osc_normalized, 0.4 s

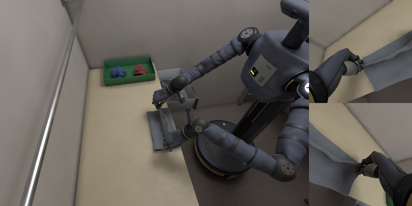R 636 -59 879, 4 -12 -99, 100 0 4, 0, tips 16 46 125, 22 57 127, 1 50 125, -12 47 122, -28 49 109. L 635 183 879, 3 -12 -99, -100 0 -3, 0, tips 15 -49 123, 24 -56 127, 3 -45 123, -12 -47 122, -28 -49 109. Base. Camera 784 537 1636, -13 -63 -76, -98 19 0

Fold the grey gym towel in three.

[0.133, 0.003, -0.161, 0.003, 0.104, 0.000, 1.00, 0.000, 0.000, 0.000, 0.000, 0.000, 0.000, 0.000, 0.000, 0.000, 0.000, 0.000, 0.000, 0.000, 0.000, 0.000, 0.131, 0.002, -0.160, -0.003, 0.096, -0.004, 1.00, 0.000, 0.000, 0.000, 0.000, 0.000, 0.000, 0.000, 0.000, 0.000, 0.000, 0.000, 0.000, 0.000, 0.000, 0.000, 0.000, 0.000, 0.000]
